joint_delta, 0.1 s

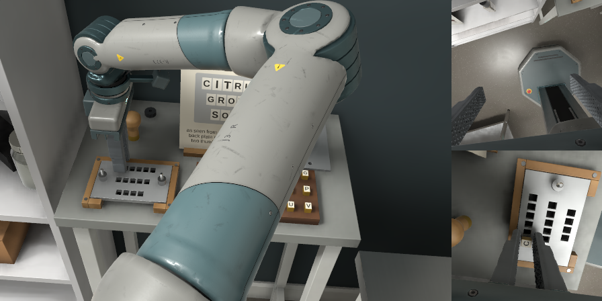R joints 103 21 -111 102 -82 71 -20, 577 -56 940, 0 0 -100, -99 -14 0, 19. L joints -31 140 75 132 139 -81 82, 331 162 1233, 0 0 -100, 0 -100 0, 128. Torso joints 711. Camera 6 -332 1611, 69 9 -72, 19 -98 6

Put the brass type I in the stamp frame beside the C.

R521512514507521519491500
